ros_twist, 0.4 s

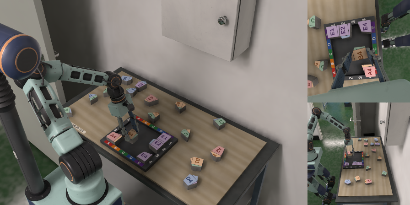R 415 153 922, 4 -26 -96, -99 -13 -1, 55. Base. Camera -397 -698 2094, 57 50 -65, 64 -77 -3

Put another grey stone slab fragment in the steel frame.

twist: {linear: {x: -0.065, y: 0.074, z: -0.010}, angular: {x: 0.01, y: 0.00, z: -0.27}}
gripper: {position: 0.050}
cmd_vel: {linear: {x: 0.000, y: 0.000}, angular: {z: 0.000}}
